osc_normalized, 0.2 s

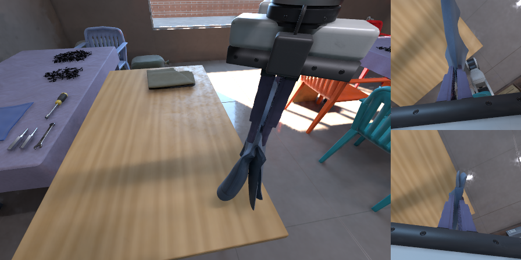R 563 -94 309, 0 0 -100, -23 -97 0, 10. L 373 -48 310, 0 0 -100, -23 -97 0, 7. Base. Head 11 42. Camera 153 16 507, 73 14 -67, 19 -98 0

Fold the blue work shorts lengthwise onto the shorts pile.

[0.000, 0.000, 0.000, 0.000, 0.000, 0.000, 0.91, 0.000, 0.000, 0.000, 0.000, 0.000, 0.000, 0.93, -0.089, 0.005, -0.198, 0.000, 0.000]
